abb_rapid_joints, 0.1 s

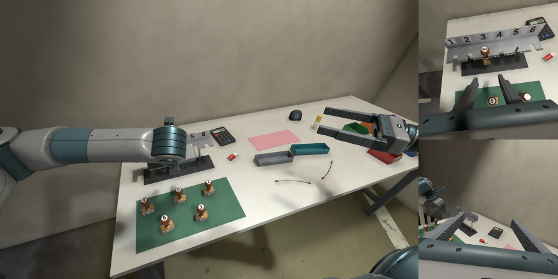R joints -18 47 61 120 -63 67 -34, 441 -503 327, 80 60 -7, 60 -80 -2, 128. L joints 88 12 -90 120 -124 101 105, 567 -34 148, 55 0 -83, 1 -100 0, 55. Torso joints 663. Camera 136 -29 600, 74 -24 -62, -31 -95 0
T_ROB_R: MoveAbsJ [-17.6,46.8,61.4,119.9,-63.1,67.2,-33.8], vmax, fine, tool0;
T_ROB_R: g_MoveTo 128.0;
T_ROB_L: MoveAbsJ [87.9,12.2,-89.9,120.4,-124.3,100.5,105.3], vmax, fine, tool0;
T_ROB_L: g_MoveTo 54.9;
Set_torso [662.6];

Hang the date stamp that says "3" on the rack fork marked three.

Stop;
